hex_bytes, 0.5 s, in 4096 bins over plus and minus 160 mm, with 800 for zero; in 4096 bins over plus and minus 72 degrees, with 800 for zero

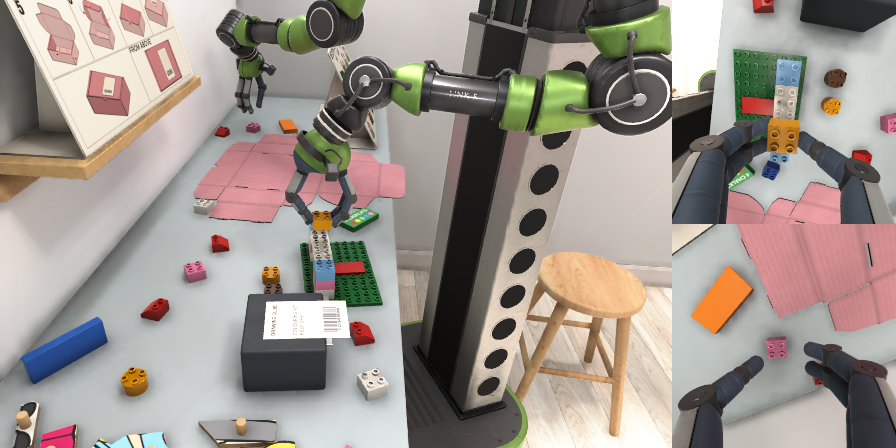R -233 445 1455, 0 100 -1, -42 -1 -91, 44, tips 0 -31 145, 12 30 146, -12 30 146. L -11 411 732, 0 100 0, -99 0 -12, 25, tips 0 20 144, 12 -22 146, -12 -22 146. Base. Camera 1281, 2 50 86, 100 -3 0

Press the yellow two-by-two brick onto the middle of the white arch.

7CC7CA8AB802801810A6F8008008008008008008008008007FC802800800800800EAB80080080080080C7F380080E7F6800800800
